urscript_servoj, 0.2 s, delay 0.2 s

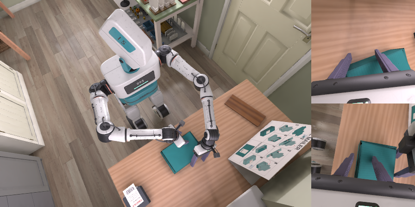R joints 109 13 -110 79 119 -57 -35, 529 55 887, 10 38 -92, 99 2 11, 62. L joints 93 13 -105 45 118 -56 21, 692 52 836, 27 -41 -87, -12 -91 39, 80. Torso joints 260. Base. Camera 682 -133 1954, -39 14 -91, 53 84 -9
servoj([1.8989, 0.2184, -1.9258, 1.3708, 2.0694, -0.9908, -0.6054]) # right
rq_move(132) # right
servoj([1.6313, 0.2249, -1.8375, 0.7828, 2.0509, -0.9856, 0.3742]) # left
rq_move(96) # left
set_torso([0.260])
set_base([0.000, 0.000, 0.0000])

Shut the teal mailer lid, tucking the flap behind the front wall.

servoj([1.8654, 0.2114, -1.9629, 1.3758, 2.0643, -0.9391, -0.6100]) # right
servoj([1.6301, 0.2218, -1.8359, 0.7753, 2.0529, -0.9887, 0.3699]) # left
